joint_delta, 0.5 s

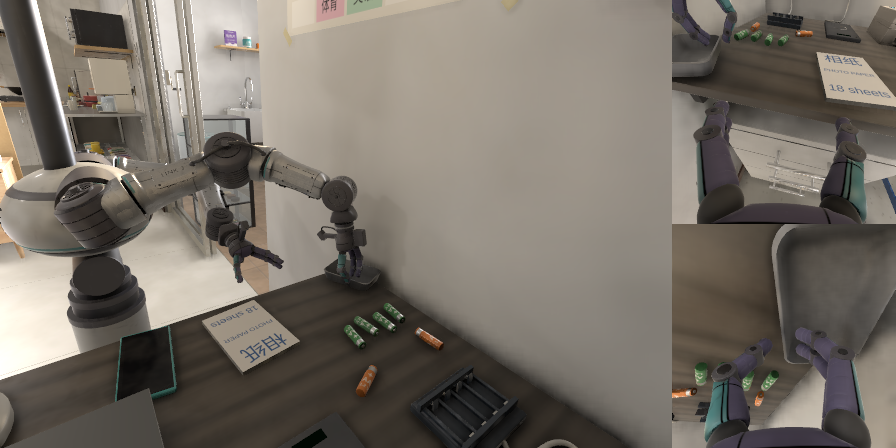R joints 112 -1 -56 63 -131 62 109, 417 -386 34, 8 -19 -98, 92 39 0, 19, tips 0 -16 96, 8 15 97, -8 15 97. L joints 87 -11 72 86 4 17 -1, 276 -255 26, 17 -93 -33, -98 -18 0, 83, tips 0 50 96, 8 -49 97, -8 -49 97. Torso joints 92. Camera 29 -843 381, 56 74 -37, 81 -59 4

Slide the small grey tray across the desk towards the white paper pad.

R481502507503511480496499t500501500i500498500m500498500 L500500500500500500500500
